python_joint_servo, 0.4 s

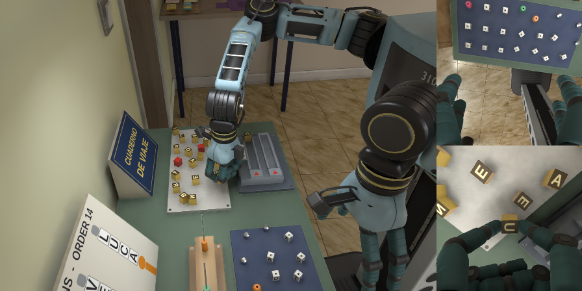R joints 99 32 -114 97 -84 70 24, 475 -117 917, 0 0 -100, -78 -63 0, 15, tips 19 -15 131, 19 16 131, -19 -19 81, -19 12 105. L joints 127 69 -109 128 -70 95 -32, 361 242 1091, 0 0 -100, 0 -100 0, 112, tips 19 66 131, 19 -66 131, -19 -66 131, -19 66 131. Torso joints 723. Base. Camera 607 480 1504, -15 -77 -62, -98 21 -3
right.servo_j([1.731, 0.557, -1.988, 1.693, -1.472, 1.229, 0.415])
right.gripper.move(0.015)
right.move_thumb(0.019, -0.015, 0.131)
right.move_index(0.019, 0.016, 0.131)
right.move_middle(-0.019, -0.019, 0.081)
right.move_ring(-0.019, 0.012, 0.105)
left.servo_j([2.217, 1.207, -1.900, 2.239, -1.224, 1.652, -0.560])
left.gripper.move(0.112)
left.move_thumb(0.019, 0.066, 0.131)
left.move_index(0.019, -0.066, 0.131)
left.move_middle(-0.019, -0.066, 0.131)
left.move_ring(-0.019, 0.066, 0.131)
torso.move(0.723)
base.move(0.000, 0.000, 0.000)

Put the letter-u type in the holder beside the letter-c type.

right.servo_j([1.849, 0.881, -2.017, 2.021, -1.511, 1.288, -0.474])
right.gripper.move(0.000)
right.move_thumb(0.019, -0.010, 0.129)
right.move_index(0.019, 0.008, 0.128)
right.move_middle(-0.019, -0.022, 0.085)
right.move_ring(-0.019, 0.020, 0.095)
left.servo_j([2.215, 1.207, -1.902, 2.239, -1.227, 1.650, -0.561])
torso.move(0.724)
